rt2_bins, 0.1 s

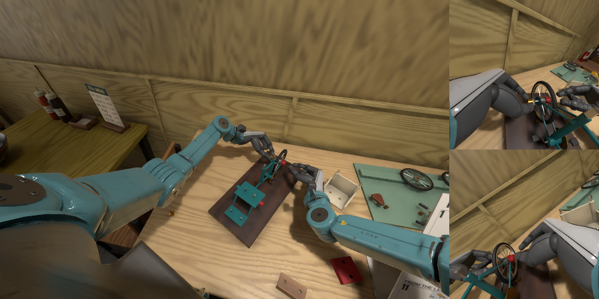R 612 77 82, 40 87 -29, 90 -44 -6, 0, tips 15 36 124, 16 58 126, 6 44 74. L 631 170 68, -10 -82 -57, -99 6 10, 3, tips 15 -34 124, 16 -59 125, 7 -45 63. Base. Head 34 46. Camera 144 45 582, 58 39 -71, 56 -83 0

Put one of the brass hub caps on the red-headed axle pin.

0 129 128 127 118 119 133 255 128 128 128 128 128 128 128 128 128 128 128 128 128 128 128 255 128 128 128 128 128 128 128 128 128 128 128 128 128 128
